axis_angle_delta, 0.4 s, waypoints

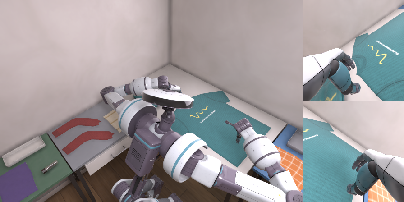R 611 -245 134, 0 0 -100, 100 0 0, 60, tips 21 18 153, 30 98 155, 6 99 155. L 577 343 146, 0 0 -100, -100 0 0, 60, tips 22 -18 153, 30 -98 155, 6 -98 155. Base. Camera -397 -530 1292, 48 58 -66, 74 -67 -5

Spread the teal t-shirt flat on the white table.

right position: -1.8 -4.5 -6.4; rotation: 0.88 -0.46 0.09 0.6; gripper: 6.0; thumb: 0.0 0.0 0.0; index: 0.0 0.0 0.0; middle: 0.0 0.0 0.0
left position: 1.7 -3.4 -7.3; rotation: 0.53 -0.85 -0.06 0.5; thumb: 0.0 0.0 0.0; index: 0.0 -0.1 0.0; middle: 0.0 0.0 0.0
